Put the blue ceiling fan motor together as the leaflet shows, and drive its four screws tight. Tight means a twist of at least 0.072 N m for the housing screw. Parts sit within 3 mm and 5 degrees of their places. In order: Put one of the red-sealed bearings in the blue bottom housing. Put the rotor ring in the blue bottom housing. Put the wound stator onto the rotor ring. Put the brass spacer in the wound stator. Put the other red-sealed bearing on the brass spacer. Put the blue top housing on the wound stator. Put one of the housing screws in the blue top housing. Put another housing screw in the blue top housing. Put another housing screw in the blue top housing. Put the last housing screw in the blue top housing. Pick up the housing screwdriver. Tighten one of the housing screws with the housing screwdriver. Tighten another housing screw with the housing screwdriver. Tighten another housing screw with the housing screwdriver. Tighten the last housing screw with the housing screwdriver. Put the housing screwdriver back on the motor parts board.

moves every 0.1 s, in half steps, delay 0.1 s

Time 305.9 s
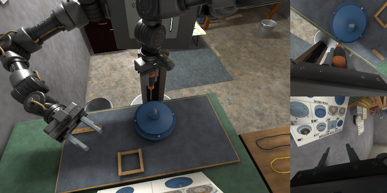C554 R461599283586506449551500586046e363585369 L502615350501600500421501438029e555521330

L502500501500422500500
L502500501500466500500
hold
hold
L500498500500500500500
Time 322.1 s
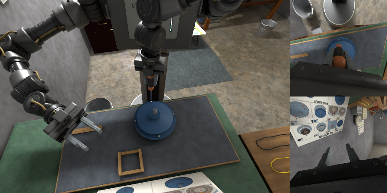C554 R461599283586506449551500586046e363585369 L502616350500600501598500479029e554516333

L500500500500380500500
L500500500500378500500
L500500500500378500500e502504496
L503500499500378500500
L503498499498378499500
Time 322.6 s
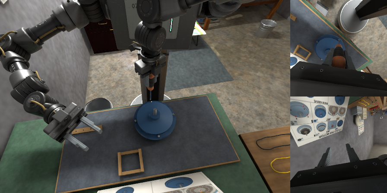C554 R461599283586506449551500586046e363585369 L502616350500600501574500567029e554518332

L502500501498376499500
L500500500500376500500e499504497
L500500500500378500500
L503498499500378500500
L502500501500376500500
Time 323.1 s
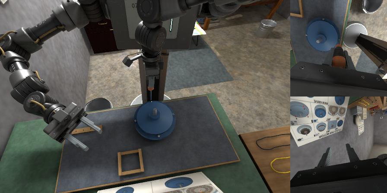C554 R461599283586506449551500586046e363585369 L502616350500600500482500598029e555519331

L502500501500376500500
L500500500500376500500e498502499
L500498500498378499500
L501500503498378499500
L501500503500378500500
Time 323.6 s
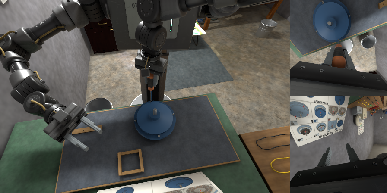C554 R461599283586506449551500586046e363585369 L502616350500600500406500535029e555520330

L501500503500376500500
L500498500500376500500e501504498
L500500500500378500500
L499500502500378500500
L499500502500386500500e502504496
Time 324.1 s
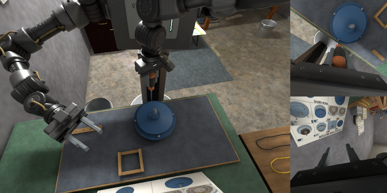C554 R461599283586506449551499586046e363585369 L502616350501600500421500438029e555522329

L501500503500422500500
L502500501500464500500
hold
hold
hold
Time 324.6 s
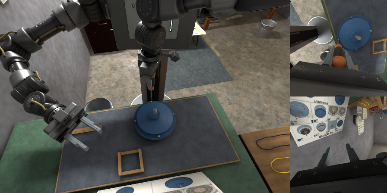C554 R461599283586506449551500586046e363585369 L502616350501600500465500406029e555523329

L500502500
L500506500
L500510500
L500512500500504500500
L502510501500524500500
L502508501500550500500
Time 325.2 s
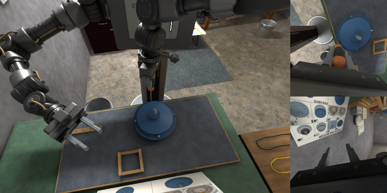C554 R461599283586506449551500586046e363585369 L502618350500600500465500406029e554524329

L503508499500582500500
L503508499501606498500
L503508499501620498500e496494504
L501508498500624500500e496492504
L501508498498624499500
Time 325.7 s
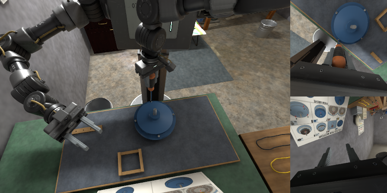C554 R461599283586506449551500586046e363585369 L502618350500600500414500449029e554523329

L501508498498624499500
L501508498498624499500
L502508496500624500500
L500508496500624500500e498494504
L500508496500626500500
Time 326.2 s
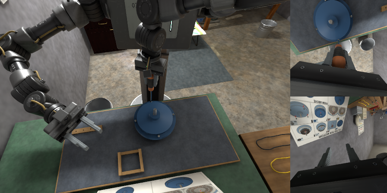C554 R461599283586506449551500586046e363585369 L502618350500600500411500546029e554522330

L499508497497626501500
L498508499497624501500
L498508499499624502500
L499508497499624502500e498496504
L499508497501624503500e500494504
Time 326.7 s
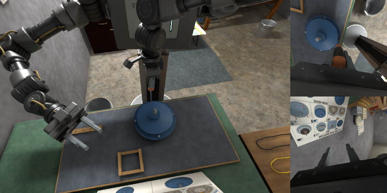C554 R461599283586506449551500586046e363585369 L502618350500600500494500600029e554520331

L498508499499624502500
L497508501499626502500
L497508501499626502500
L498508499501624503500
L498508499502624501500e499496502
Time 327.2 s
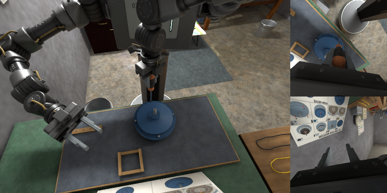C554 R461599283586506449551500586046e363585369 L502618350500600500582500557029e553518332

L499508502502624501500e496494503
L499506502502618501500e496494504
L499498502502580501500
L499490502502532501500
L499488502502486501500
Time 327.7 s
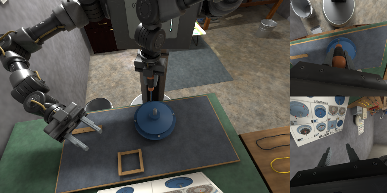C554 R461599283586506449551500586046e363585369 L502618350501600500595499469029e553516333

L500492500501452503500
L502498501500418500500
L500500500500394500500
L500500500500382500500e501504498
L499500497500378500500
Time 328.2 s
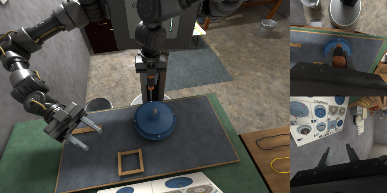C554 R461599283586506449551500586046e363585369 L502616350500600501599500513029e554517333

L501500498500378500500
L502498501500376500500
L503500499500376500500e501502498
L503500499500376500500
L500500500500378500500
